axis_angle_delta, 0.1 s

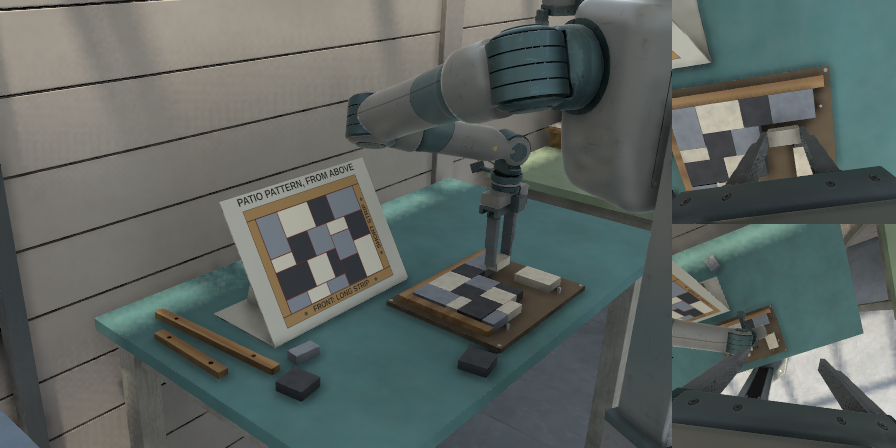R 498 -159 1358, 0 0 -100, 0 -100 0, 128. L 479 -23 945, 0 0 -100, 45 -89 0, 56. Base. Camera -786 847 1628, 87 -32 -38, -35 -94 1

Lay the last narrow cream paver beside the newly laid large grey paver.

right position: 0.0 0.0 0.0; rotation: -0.92 0.39 0.03 0.1
left position: 0.1 0.0 -0.3; gripper: 4.6
base: 0.0 0.0 0.0
